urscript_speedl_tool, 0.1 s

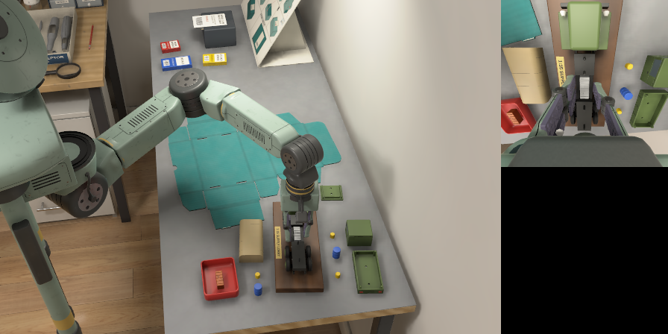R 92 1122 942, 0 100 0, 100 0 0, 30. Base. Camera 1183, -1 69 72, 100 2 0

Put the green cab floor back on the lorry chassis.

speedl(in_tool([0.005, 0.005, -0.100, 0.00, 0.00, 0.00]), a=5)
rq_move(191)
set_base([0.000, 0.000, 0.00])
